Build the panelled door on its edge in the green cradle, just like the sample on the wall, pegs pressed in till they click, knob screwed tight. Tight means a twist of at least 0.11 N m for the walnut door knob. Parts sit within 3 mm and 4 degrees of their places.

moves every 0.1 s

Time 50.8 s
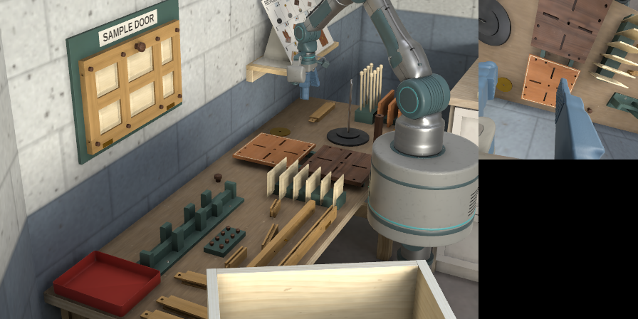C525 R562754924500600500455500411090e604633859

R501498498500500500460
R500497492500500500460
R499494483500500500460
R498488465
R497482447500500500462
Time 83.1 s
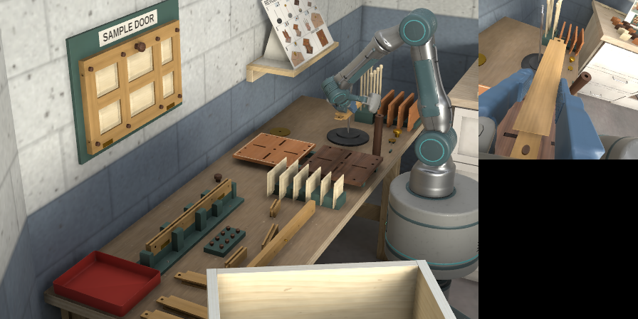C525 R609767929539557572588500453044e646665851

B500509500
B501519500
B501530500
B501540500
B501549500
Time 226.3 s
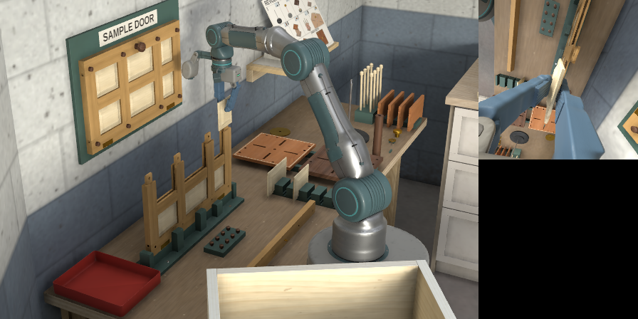C525 R486730830500600500412500548013e546662757

R482503509
R488506505
R495509501
R499512499
R501515499
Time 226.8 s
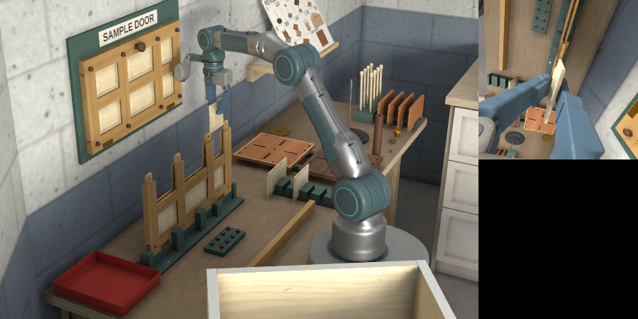C525 R480734833499600501412499548013e542666760

R501515499
R501515499
R501516498
R501522498
R501527499
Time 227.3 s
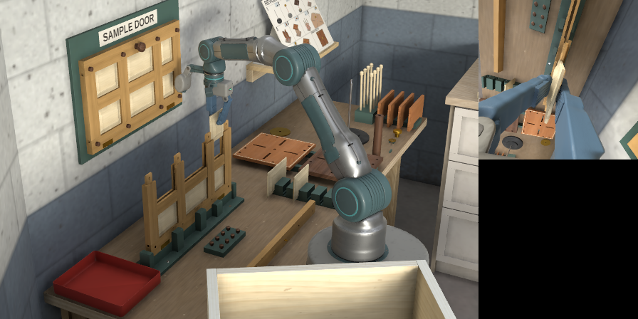C525 R480744833499600501412499548013e542667761

R501530499
R501530499
R501524498
R500518498
R500512498
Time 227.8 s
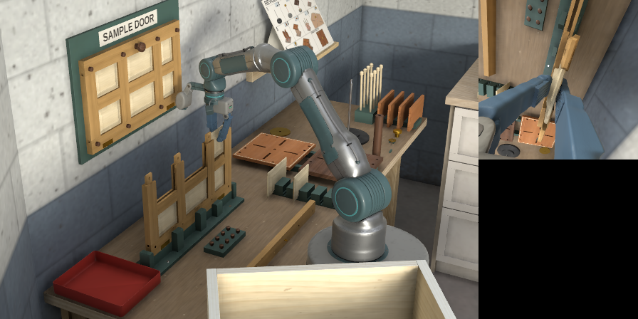C525 R480759833499600501412499548013e540669762

R501509499
hold
hold
R500499498
hold
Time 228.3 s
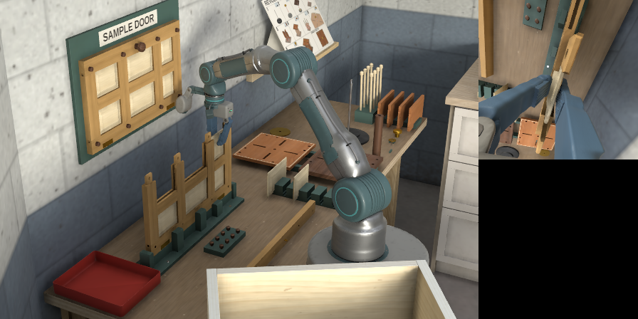C525 R480761833499600501412499548013e540670763

R501499498500500500510
R501499499
hold
hold
hold
hold
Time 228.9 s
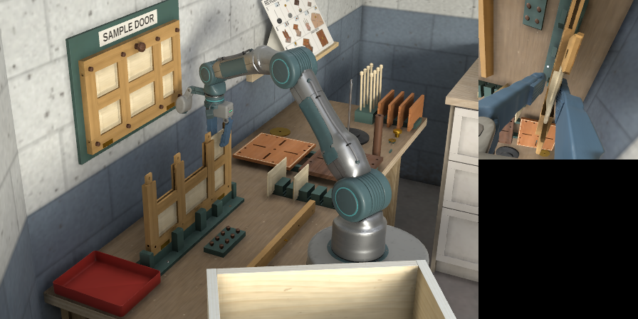C525 R480762833499600501412499548023e540670763

R499490499
R498480499
R499466499
R502456500
R511446506
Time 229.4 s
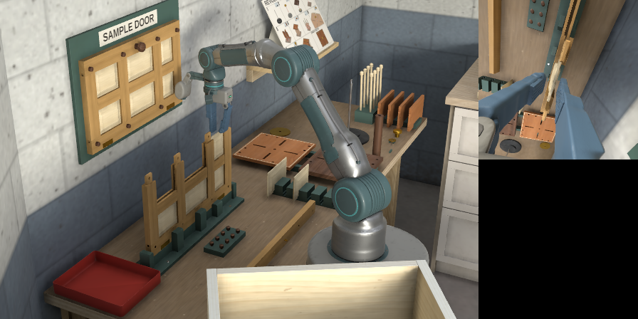C525 R480746834499600501412499548023e541668761

R520441513
R527442519
R531450521
R536467525
R541486528
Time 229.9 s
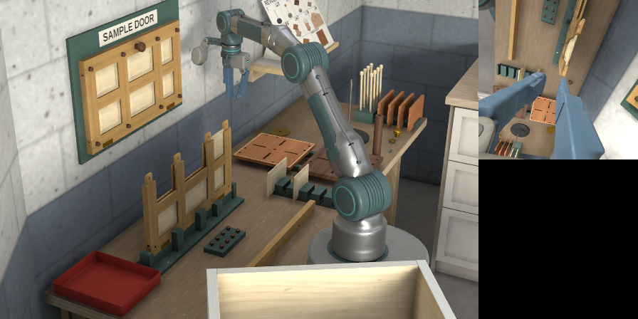C525 R496722845499600501412498548023e548667765

R546508532
R548524533500500499500
R545537530
R539545525
R532554521
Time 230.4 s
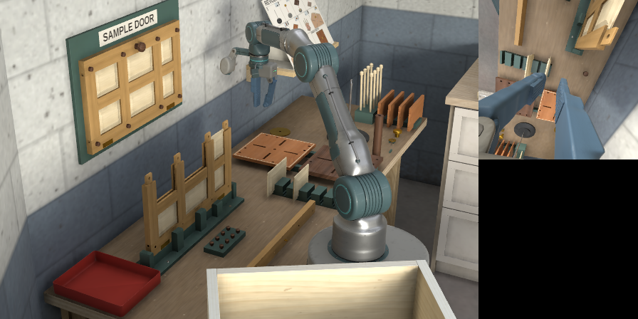C525 R517737860499600500412499548023e556670773

R527560518
R523563515500500499500
R521564513
R518566511
R516565509
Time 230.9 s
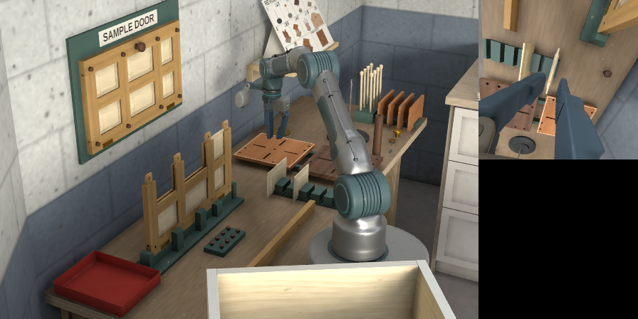C525 R530774870500600499412500548023e559678783

R513560507
R510552505
R506535502
R502519500
hold
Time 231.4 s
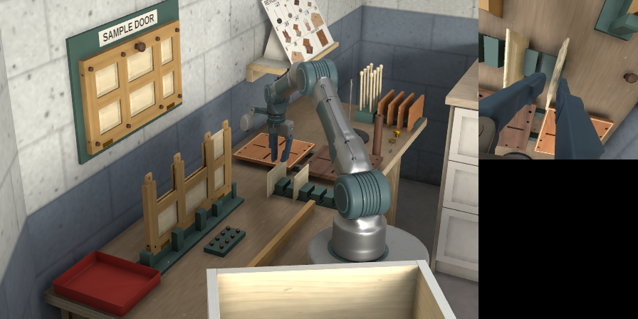C525 R533795872500600500412500548023e559687791

R500500498
hold
hold
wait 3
R499506499
R497513498501499500500
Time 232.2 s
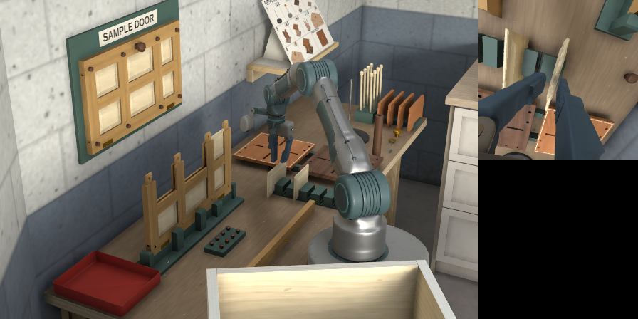C525 R533796872500600500412500548023e559688791

R497519498
R499520498
R501521499
R501520499
R502514498
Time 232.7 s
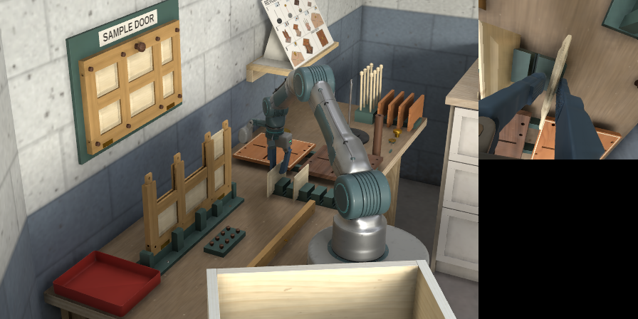C525 R532807872500600500412500547023e557693794

R502507498
R502502498
hold
hold
R500498499500500500477
hold
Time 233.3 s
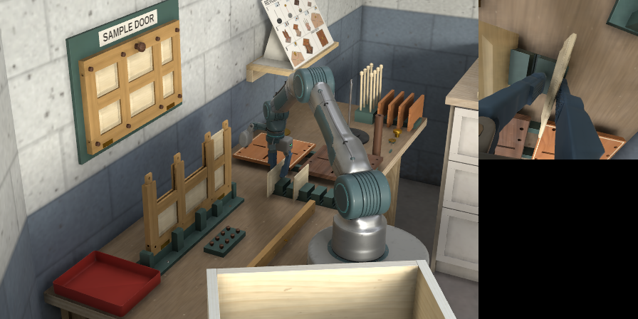C525 R533810871500600501412500547023e557694794

hold
hold
hold
hold
hold
hold
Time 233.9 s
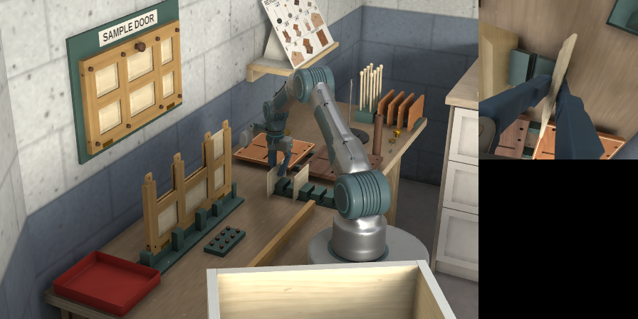C525 R533810871500600501412500547013e557694794

R501486499
R500473499
R500460499
R499454497
R493449488
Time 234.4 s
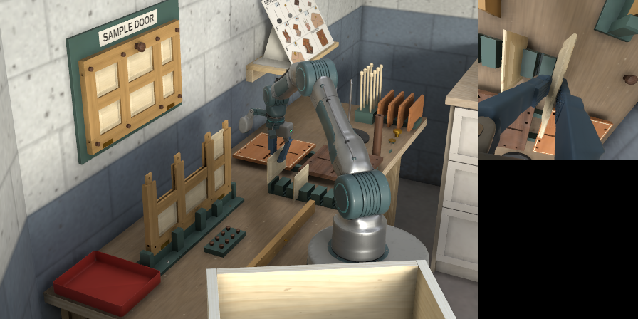C525 R533796871500600501412500547013e559687790

R485447477
R479446467
R475446463
R473448460
R472450458
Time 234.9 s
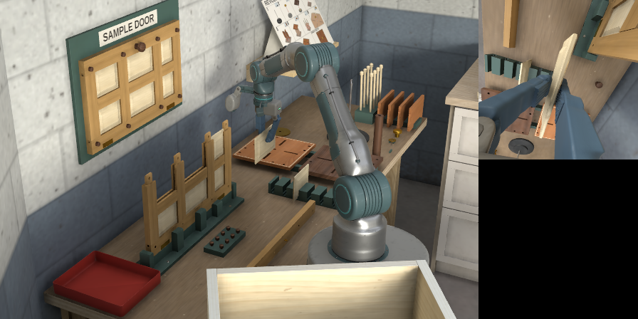C525 R520766853500600501412500547013e557669773

R471453455
R469454454
R468457453
R467459451
R467462450
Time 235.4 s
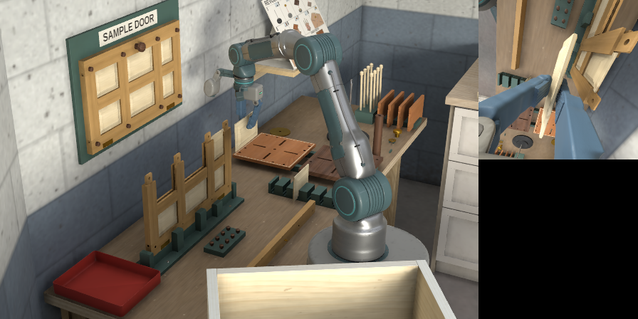C525 R503744829500600501412500547013e555657754

R466465449
R464470447
R463475445
R462480444
R462485446
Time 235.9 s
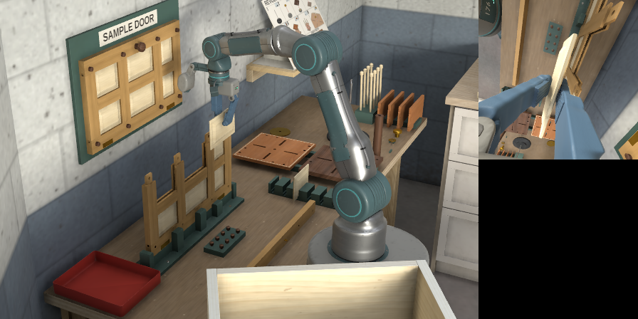C525 R483731801500600501412500547013e554652739

R465491460
R471497478
R480502494499501500500
R488503502
R495501502
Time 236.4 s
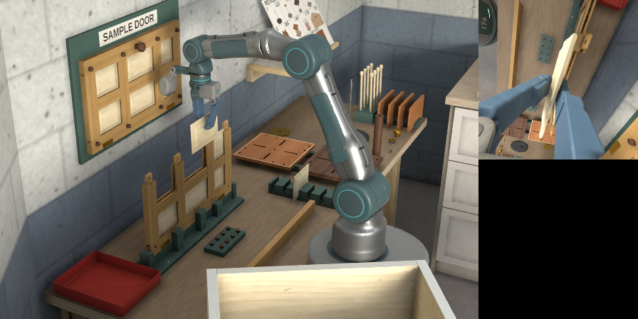C525 R472730794501600500412501548013e547654738

hold
hold
hold
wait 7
R497498502
R492498505
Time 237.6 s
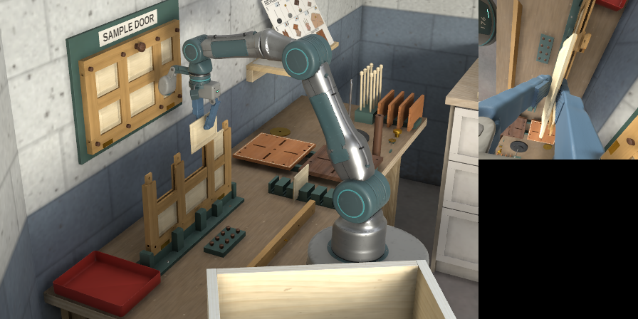C525 R471730795500600500412500548013e546654738

R485498509501500501500
R480498511501500502500
R483500510
R488504507
R495509503
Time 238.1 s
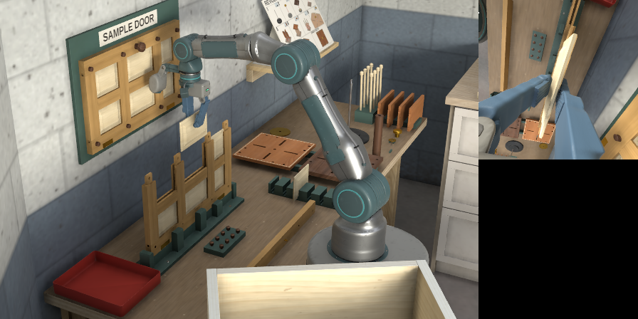C525 R463731800499600501412499548013e540659743

R499512500
R501514499
R501515499
R501516499
R501516499
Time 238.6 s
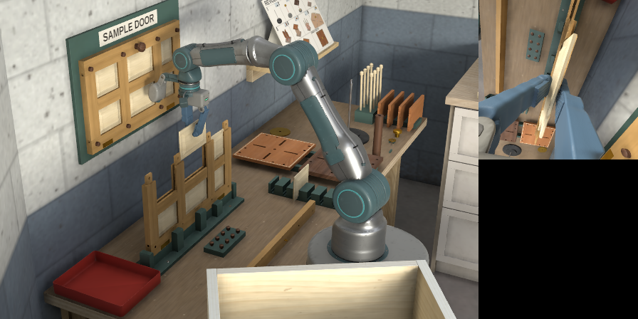C525 R462739800499600501412499548013e538660744

R501521499
R501527499
R501531499
R500530499
R501524499
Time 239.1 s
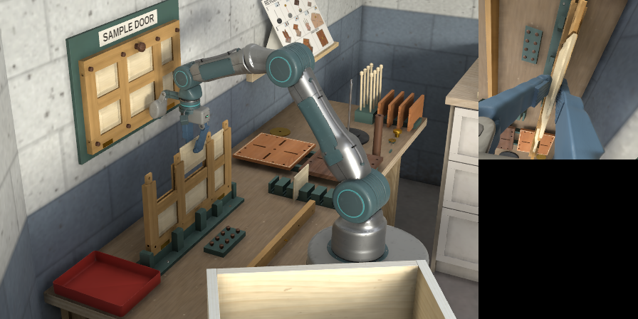C525 R462754800499600501412499548013e536662746

R501518499
R501512499
R501509499
hold
hold
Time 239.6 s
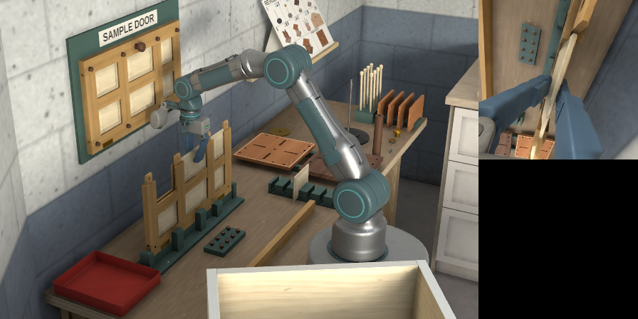C525 R462761800499600501412499548013e535664747

hold
R501499499501500500510
hold
hold
hold
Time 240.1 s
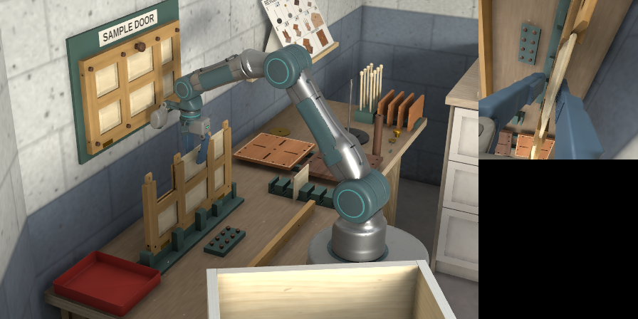C525 R462761800499600502412498548023e535663747

hold
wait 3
R499490500
R499480500
R500467500
R504458501
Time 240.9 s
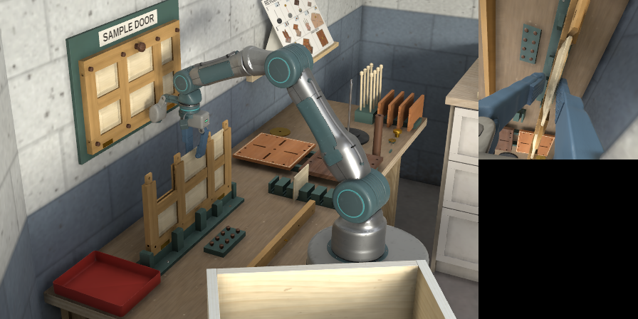C525 R462754801499600502412498548023e536662746

R519454511
R536457523
R548461531499500500500
R550465532
R552475533
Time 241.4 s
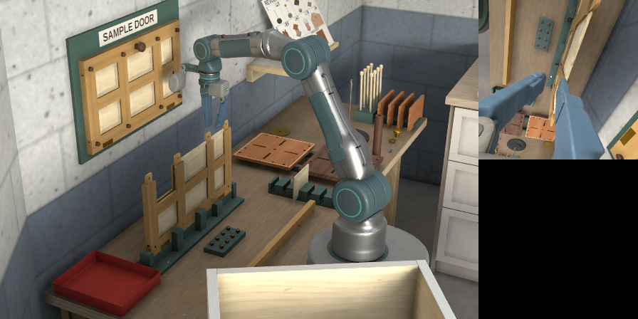C525 R480733812498600501412498548023e548656746

R553486534
R556500536
R557510536500500499500
R556519536
R554525535
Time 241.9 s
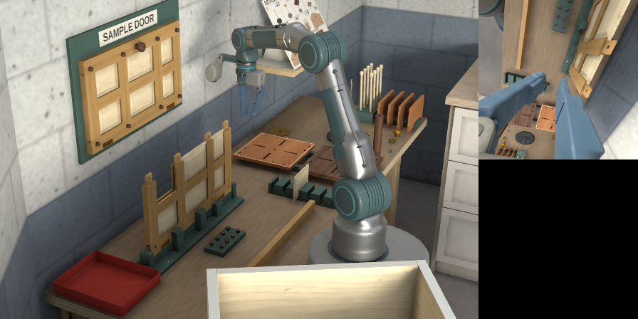C525 R509734831498600501412498548023e559655751

R551532532
R548538530
R546544529
R544547528500500499500
R540551525
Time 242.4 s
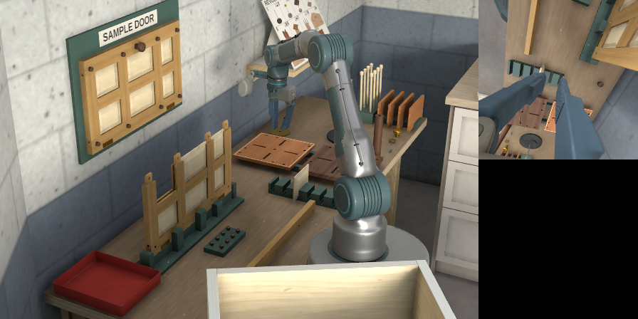C525 R534755848499600500412499548023e565660763

R537554523
R533558520501500499500
R530559518
R526556516
R521548512501500499500
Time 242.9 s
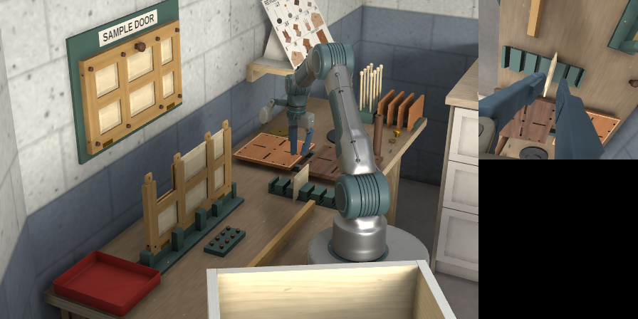C525 R551785859500600499412500547023e569671779

R511534506
R503519501
R500507499
hold
hold
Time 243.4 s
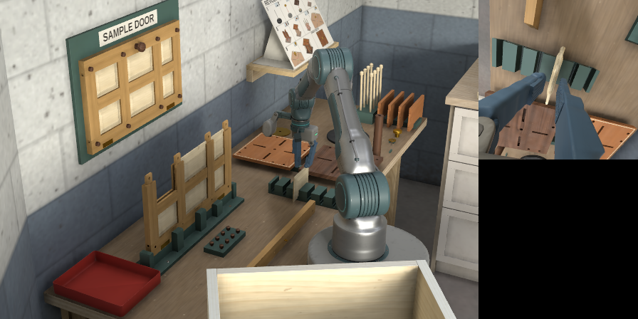C525 R554795861500600500412500548023e569676784

hold
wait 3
R499506497
R499513496
R499519496
R500520498501500501500
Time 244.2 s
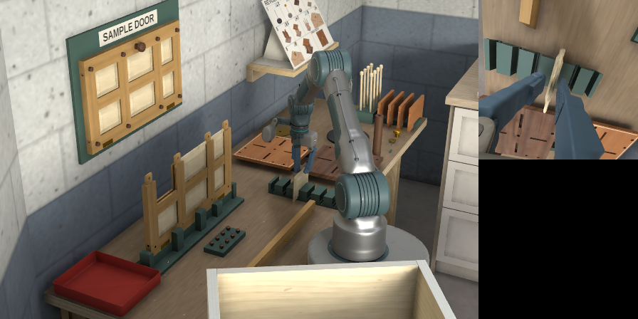C525 R553801860500600500412500548023e569678786

R500521499
R501520499
R501514498
R502508498
R502501498
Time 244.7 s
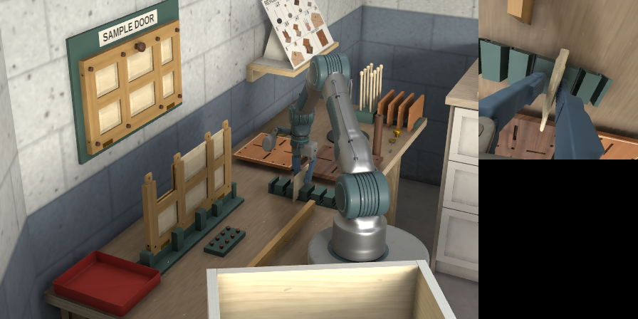C525 R554810860500600501412499548023e568682789

hold
hold
R500499499500500500477
hold
hold
R501498499
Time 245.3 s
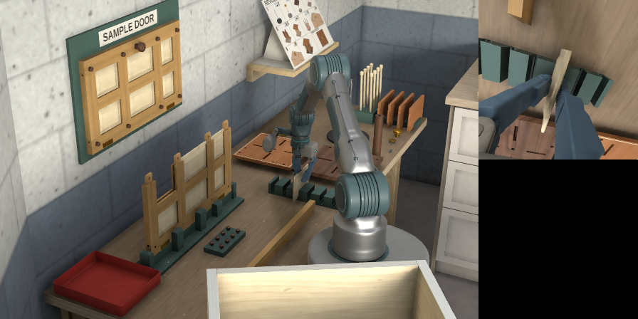C525 R554810860500600501412499548013e568682789

hold
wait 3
R500497499
hold
hold
hold
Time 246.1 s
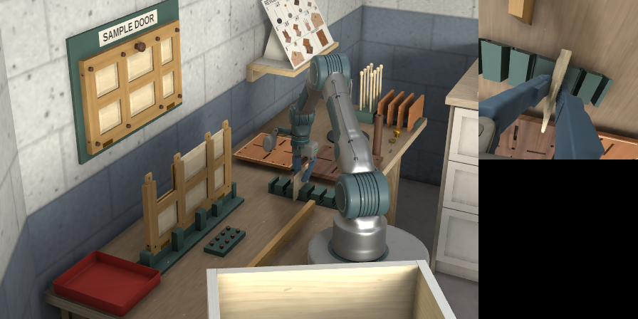C525 R554810860500600501412499548013e568682789

R500487499
R500474499
R500462498
R498457496500498500500
R489458486500490500500
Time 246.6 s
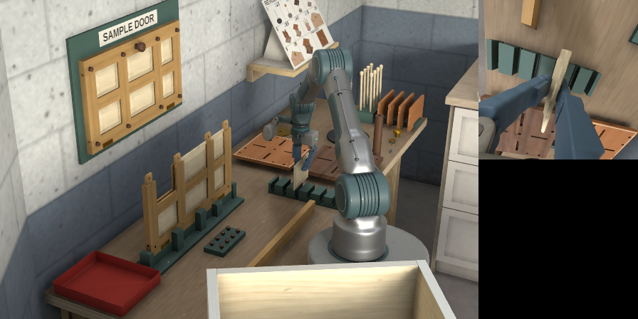C525 R553796860500600501412499547013e569675784

R479463474500480500500
R469468462500470499500
R463470456499464499500
R460471453499462500500
R460471452499461500500
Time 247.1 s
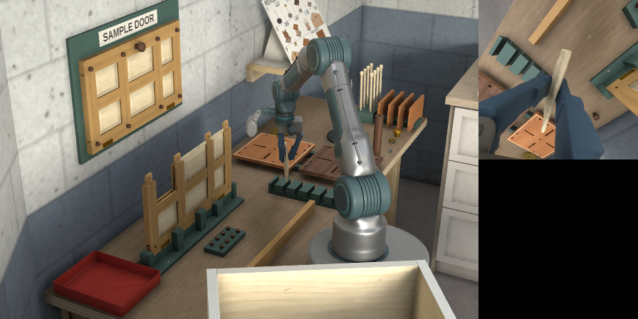C525 R537780841500600502400500494013e564662766

R460472452499461500500
R460472452499461500500
R460472452499461500500
R460471452499461500500
R460471453499461500500
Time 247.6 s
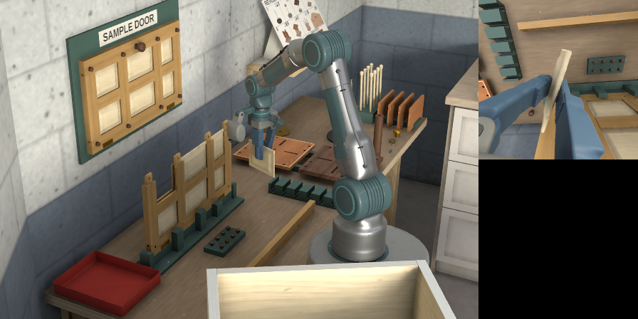C525 R515765816500600502429501430013e561652747

R460472453499461500500
R460472452499462500500
R460472452499462500500
R459471452499461500500
R459472453499461500500
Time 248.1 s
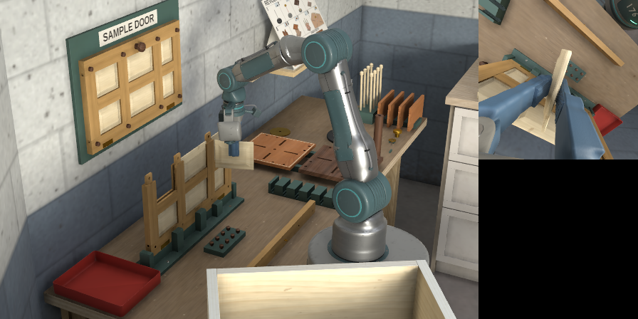C525 R494751792500600502492502400013e559648733

R459472453499461500500
R460472453499461500500
R459471452499461500500
R459472452499461500500
R459472453499461500500
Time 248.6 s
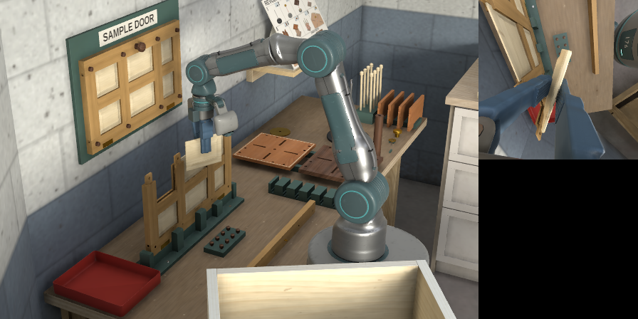C525 R472737767500600501560501420013e554648725

R460474456499463500500
R465482470500473501500
R472492486500484501500
R481498498499493501500
R489501503
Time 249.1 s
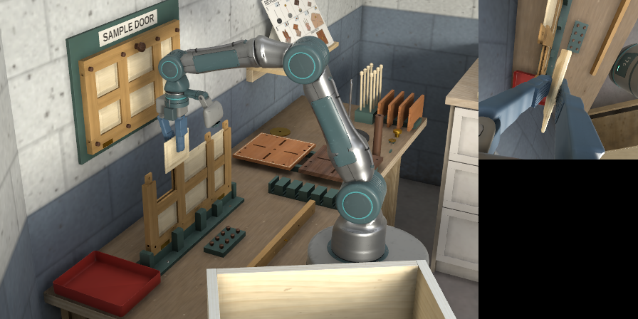C525 R456729754500600501588500452013e545651723

R495501503
hold
R501498500
hold
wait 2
R501499501
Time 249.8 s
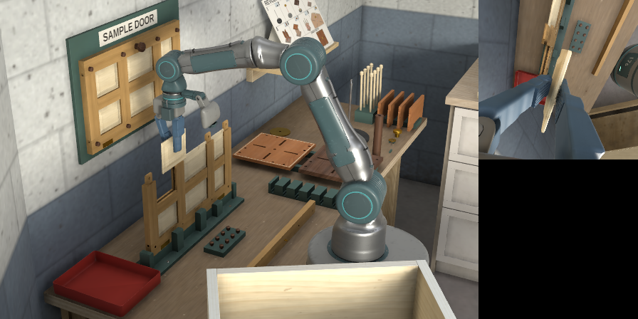C525 R454730755499600501588501452013e543652724

R502499501
hold
hold
hold
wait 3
R497498503500499500500
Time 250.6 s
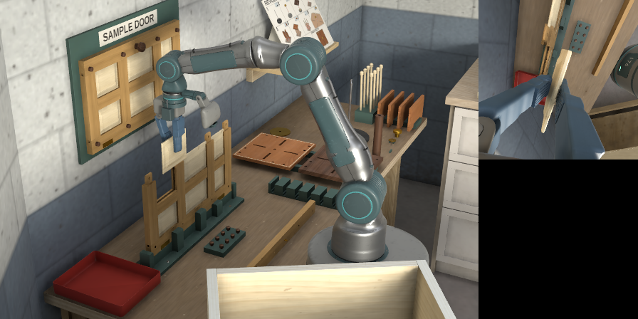C525 R454730755499600501588501452013e543652724

R492498506
R485499510
R481499513499500499500
R483501512
R488505508
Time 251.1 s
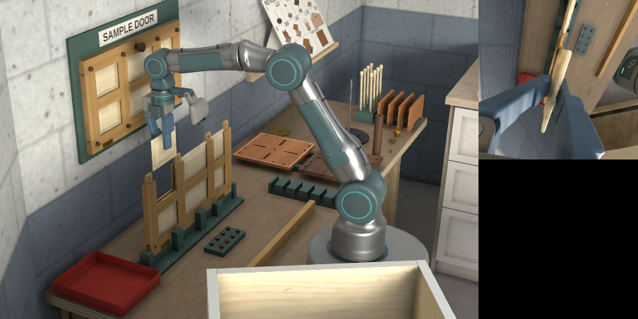C525 R446731761501600499588499452013e535658728

R495508503
R499511501
R501514500500499500500
R501516500
R501516500
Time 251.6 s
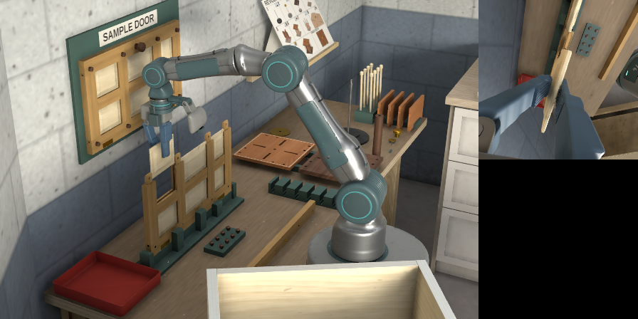C525 R444738761501600499588499453013e532659729

R502517499
R502521500
R501527500
R501531500
R501530499
